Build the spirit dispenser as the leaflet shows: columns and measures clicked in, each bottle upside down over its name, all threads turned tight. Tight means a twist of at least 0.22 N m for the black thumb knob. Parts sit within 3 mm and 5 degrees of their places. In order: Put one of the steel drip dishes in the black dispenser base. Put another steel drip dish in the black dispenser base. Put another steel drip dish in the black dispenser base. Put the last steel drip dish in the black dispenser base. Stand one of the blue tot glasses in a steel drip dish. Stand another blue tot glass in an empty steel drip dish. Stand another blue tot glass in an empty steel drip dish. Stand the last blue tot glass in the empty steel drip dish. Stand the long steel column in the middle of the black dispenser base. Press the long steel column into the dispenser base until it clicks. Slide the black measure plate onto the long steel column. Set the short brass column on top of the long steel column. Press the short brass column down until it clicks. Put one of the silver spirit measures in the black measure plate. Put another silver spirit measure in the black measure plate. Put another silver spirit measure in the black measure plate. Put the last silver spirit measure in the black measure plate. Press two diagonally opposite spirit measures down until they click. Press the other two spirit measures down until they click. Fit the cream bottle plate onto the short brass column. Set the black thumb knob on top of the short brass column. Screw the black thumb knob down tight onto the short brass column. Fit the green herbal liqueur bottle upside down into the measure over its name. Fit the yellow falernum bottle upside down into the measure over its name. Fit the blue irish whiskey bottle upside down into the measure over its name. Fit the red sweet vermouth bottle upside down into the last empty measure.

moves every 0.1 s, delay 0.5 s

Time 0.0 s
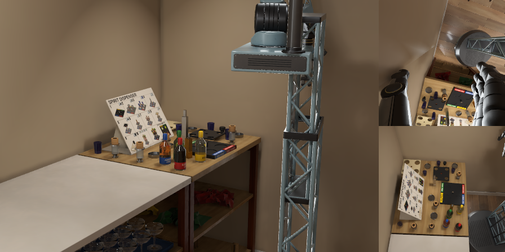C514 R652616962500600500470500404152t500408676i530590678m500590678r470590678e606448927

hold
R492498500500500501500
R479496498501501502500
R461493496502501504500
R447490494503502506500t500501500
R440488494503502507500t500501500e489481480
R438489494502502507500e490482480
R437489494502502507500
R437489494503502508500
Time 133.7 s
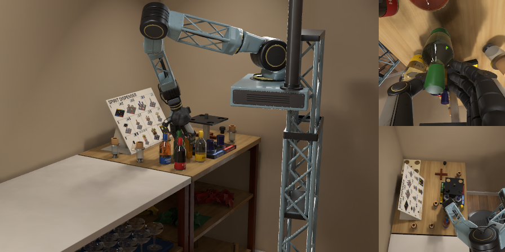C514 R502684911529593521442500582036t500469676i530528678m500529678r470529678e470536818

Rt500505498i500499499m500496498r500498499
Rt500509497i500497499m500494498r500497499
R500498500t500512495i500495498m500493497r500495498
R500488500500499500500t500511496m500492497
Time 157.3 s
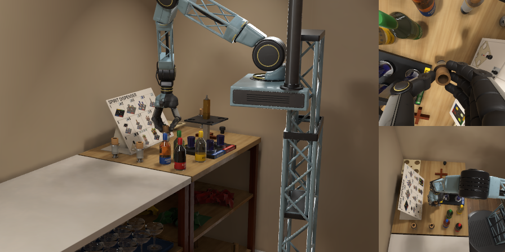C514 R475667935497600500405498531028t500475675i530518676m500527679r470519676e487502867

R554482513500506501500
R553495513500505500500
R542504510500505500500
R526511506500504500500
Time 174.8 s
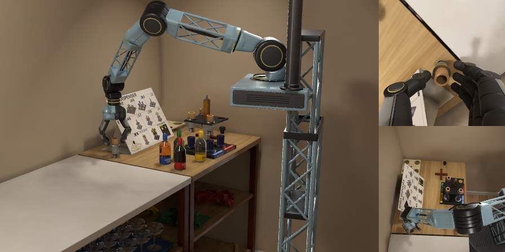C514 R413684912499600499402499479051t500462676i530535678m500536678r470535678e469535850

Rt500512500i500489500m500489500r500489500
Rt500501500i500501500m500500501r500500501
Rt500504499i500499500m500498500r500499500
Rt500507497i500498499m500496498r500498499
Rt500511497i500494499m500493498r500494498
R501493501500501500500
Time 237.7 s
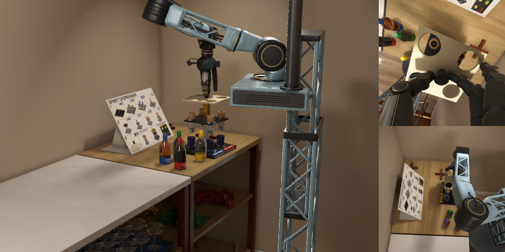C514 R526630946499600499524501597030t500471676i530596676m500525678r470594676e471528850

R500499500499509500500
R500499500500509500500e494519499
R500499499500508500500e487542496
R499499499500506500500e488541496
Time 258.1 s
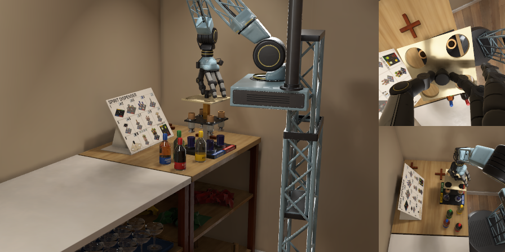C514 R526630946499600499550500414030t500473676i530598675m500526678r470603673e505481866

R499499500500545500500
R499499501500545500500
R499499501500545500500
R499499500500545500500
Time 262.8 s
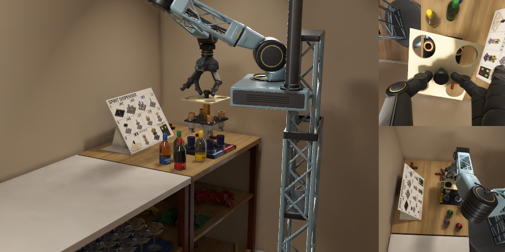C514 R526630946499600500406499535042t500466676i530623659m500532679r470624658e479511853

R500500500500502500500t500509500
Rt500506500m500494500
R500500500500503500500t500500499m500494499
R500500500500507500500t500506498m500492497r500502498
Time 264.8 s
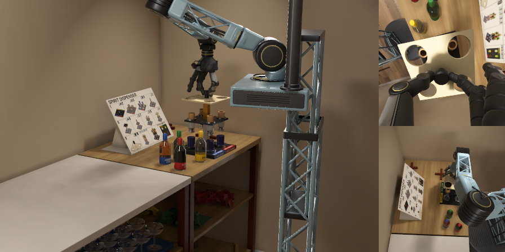C514 R526631946499600500439499579029t500472676i530600674m500524678r470602673e476518852

hold
hold
hold
R500500500500487500500
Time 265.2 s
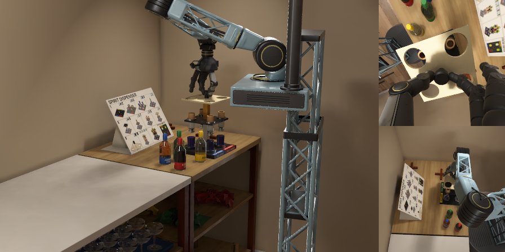C514 R526631946499600500445499584029t500472676i530595676m500524678r470597675e475519851

R500500500500473500500
R500500500500467500500
R500500500500466500500
R500500500500466500500e506489502
R500500500500466500500
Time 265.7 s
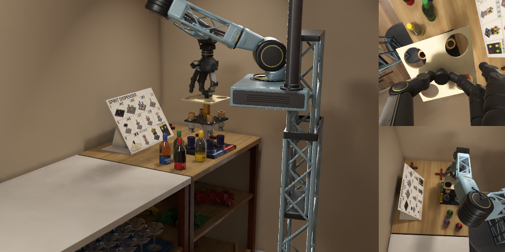C514 R526631946499600500439499579029t500472676i530594676m500524678r470595676e476518852

R500500500500466500500
R500500500500466499500
R500500500500466499500
R500500500500466500500
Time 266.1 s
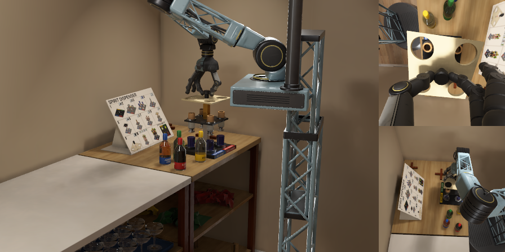C514 R526631946499600500409499542029t500472675i530594676m500525678r470595676e479513853

R501500500500467500500
R501500500500467500500
R500500500500466500500e508488503
R500500500500466500500
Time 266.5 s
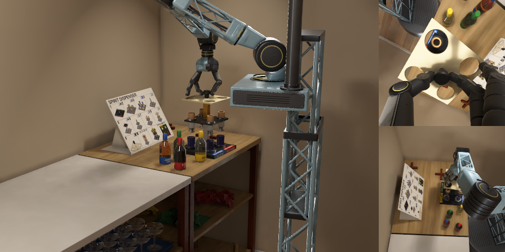C514 R526631946499600500400499500029t500472675i530594676m500525678r470595676e481508854

R500500500500467500500
R501500500500467500500
R501500500500466499500
R500500500501466500500
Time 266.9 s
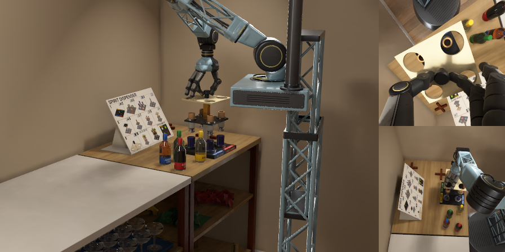C514 R526631945499600500415499447029t500472675i530594676m500525678r470595676e486501856

R500500500501467500500
R501500501500467500500
R501500501500467500500
R501500501500469500500
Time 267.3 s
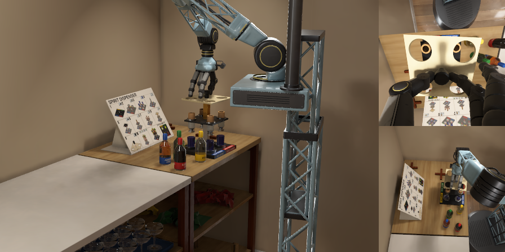C514 R526630945499600499445499417029t500473675i530594676m500525678r470595676e490496858

R501500500501480500500
hold
hold
hold
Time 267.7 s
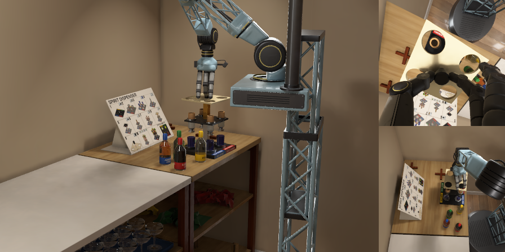C514 R526630945499600500496500400029t500473675i530594676m500525678r470595676e497488861

R500500501500500500500
hold
hold
Rt500512496m500481493
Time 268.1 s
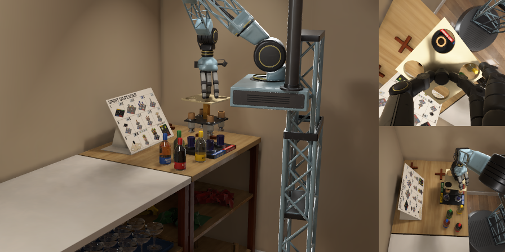C514 R526630945499600500514500401029t500473675i530594676m500525678r470595676e500486862

Rt500499500m500499500
Rm500500501
Rt500499500m500499500
Rt500499500m500500499
Rt500499500m500500499
Rt500495500i500502499m500504499r500502499
Rt500491500i500515492m500509500r500516492
Rt500489500i500517491m500513500r500520488
Rt500488500i500517490m500512500r500521486
Rt500487500i500515489m500511500r500512491
Rt500487500i500513490m500510500r500511491
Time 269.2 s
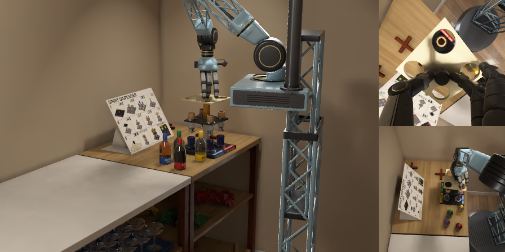C514 R526630946499600500514500401034t500470676i530594676m500528678r470595676e500486862

Rt500487500i500510492m500511500r500507494
Rt500487500m500512500r500505496
Rt500487500i500503498m500512500r500505496
Rt500487500m500512500r500508493
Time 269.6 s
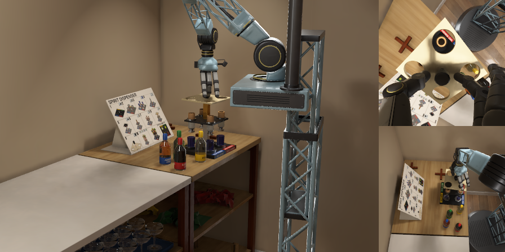C514 R526630946499600500514500401061t500457676i530614665m500542678r470614666e499486862

Rt500487500m500512500r500505496
Rm500509500
hold
hold
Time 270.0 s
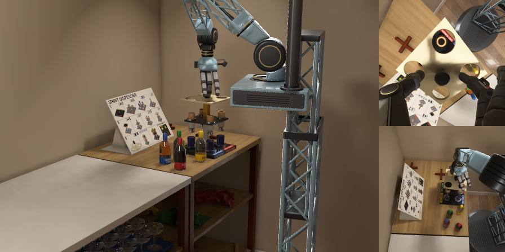C514 R526630946499600500514500401089t500443676i530624657m500555678r470620661e499486862

hold
Rm500501500
hold
hold
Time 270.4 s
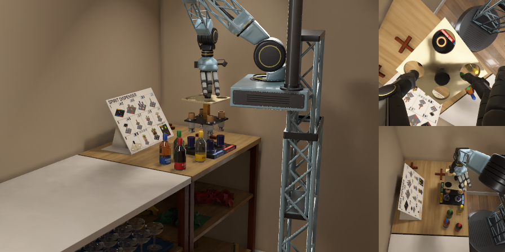C514 R526630946499600500514500401111t500431676i530624657m500566678r470624657e499486862

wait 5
R500501500
R500502500
hold
hold
hold
R500507500500499500500
R500514500
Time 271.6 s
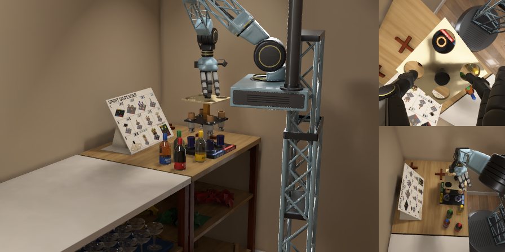C514 R526631946499600500514500401114t500430676i530624657m500568678r470624657e499486862

R500516500
R500514500
R500510499
R500507499
R500503500
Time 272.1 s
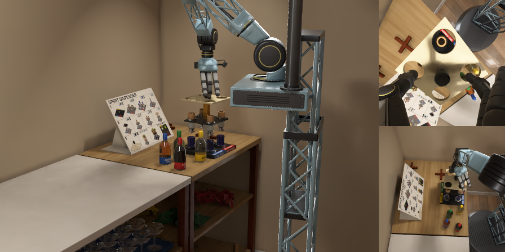C514 R526633946499600500515500401114t500430676i530624657m500568678r470624657e498488864

hold
hold
Rt500502500m500499500
Rt500506500m500495500
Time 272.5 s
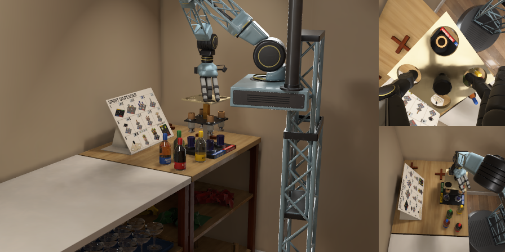C514 R526638946499600500515500401114t500430676i530624657m500568678r470624657e497490866

Rt500509500m500492500
Rt500511500m500489500
Rm500488500
Rt500506500m500490500
Rt500495500m500498500
Rt500500501i500498502m500491500r500497503
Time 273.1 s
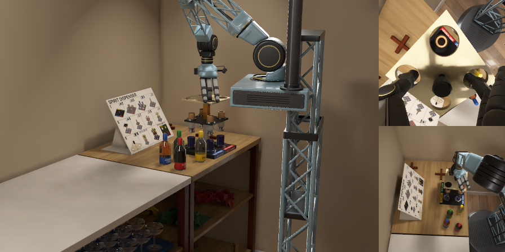C514 R526639946499600500515500401106t500434676i530624657m500564678r470624657e497490867

Rt500505500i500494505m500484499r500493506
Rt500509500i500491507m500481499r500493506
Rt500512500i500492507m500478498r500492506
Rt500512500i500492506m500478498r500492506
R500500501500499501500i500492506r500492506
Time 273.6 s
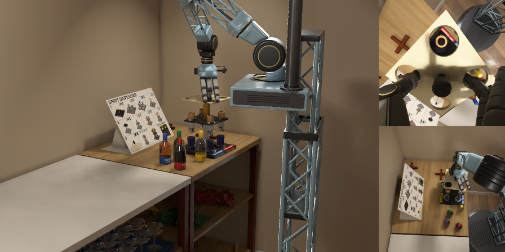C514 R526639945499600500515500401095t500439676i530624657m500557678r470624657e497490867

R500500501500498501500i500492505r500492505
R500499501500497500500i500492505r500492505
R500499501500497499500
R500500501500497500500i500492505r500492505
